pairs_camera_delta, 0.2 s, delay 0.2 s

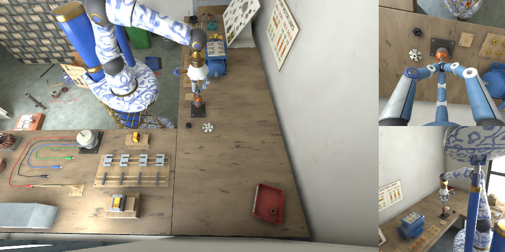R 41 -177 848, 5 51 86, 38 -80 46, 11, tips 0 -13 147, 12 7 147, -12 7 147. Base. Camera 812, -5 -51 -86

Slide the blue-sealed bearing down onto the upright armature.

position x=+0 y=+5 z=+10 grip=+1 thumb thumb_x=+0 thumb_y=+0 thumb_z=+0 index index_x=+1 index_y=+0 index_z=+0 middle middle_x=-1 middle_y=+0 middle_z=+0 | base forward=+0 left=+0 turn_left=+0.0
